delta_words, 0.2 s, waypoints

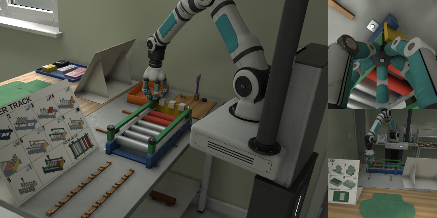R -3 638 1508, 0 100 0, 75 0 -66, 22, tips 0 -19 145, 17 -5 146, 12 14 146, -11 16 146, -18 -6 146. Base. Camera 756, 3 42 91, 100 -7 0

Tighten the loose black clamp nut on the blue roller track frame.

R right 1 up 6 near 1 ccw 4 open 2t500499500i501500500m501501500r500501500l499500500 B500500500
